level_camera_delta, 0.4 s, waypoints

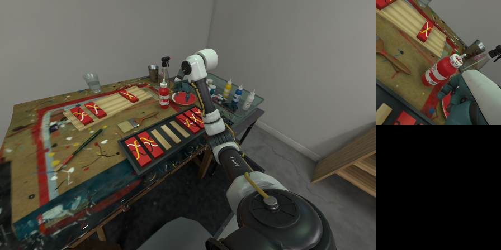R 2 338 557, 5 100 4, -71 0 71, 36, tips 15 12 124, 15 81 125, 6 43 74, -10 40 66, -22 40 59. Base. Head -39 37. Camera 510, 7 69 72, 100 -10 0

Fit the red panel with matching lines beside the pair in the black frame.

R455501499522435488501t500500500i500500500m500500500r500500500l500500500 B500500500
